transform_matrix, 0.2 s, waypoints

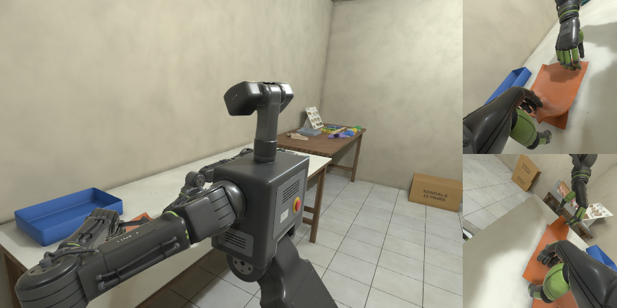R 391 -19 830, 8 3 -100, 5 100 3, 48, tips 15 15 124, 21 79 125, 4 79 125, -13 79 122, -28 81 109. L 411 213 877, 13 -11 -98, -73 66 -18, 49, tips 15 -15 124, 21 -78 125, 4 -79 125, -13 -80 122, -28 -82 109. Base. Camera -318 694 1438, 53 -81 -27, -83 -56 5
right matrix: -0.996 0.049 0.077 0.391 0.051 0.998 0.029 -0.019 -0.075 0.033 -0.997 0.830; gripper: 0.048; thumb: 0.015 0.015 0.124; index: 0.021 0.079 0.125; middle: 0.004 0.079 0.125; ring: -0.013 0.079 0.122; little: -0.028 0.081 0.109
left matrix: -0.672 -0.728 0.134 0.411 -0.741 0.662 -0.114 0.213 -0.006 -0.176 -0.984 0.877; gripper: 0.049; thumb: 0.015 -0.015 0.124; index: 0.021 -0.078 0.125; middle: 0.004 -0.079 0.125; ring: -0.013 -0.080 0.122; little: -0.028 -0.082 0.109
base: 0.000 0.000 0.000

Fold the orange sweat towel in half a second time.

right matrix: -0.996 0.051 0.079 0.392 0.053 0.998 0.029 -0.018 -0.077 0.033 -0.996 0.830; index: 0.021 0.078 0.125; middle: 0.004 0.078 0.125
left matrix: -0.672 -0.728 0.134 0.411 -0.741 0.662 -0.113 0.213 -0.006 -0.175 -0.984 0.878; gripper: 0.050; index: 0.020 -0.079 0.125; little: -0.028 -0.081 0.109
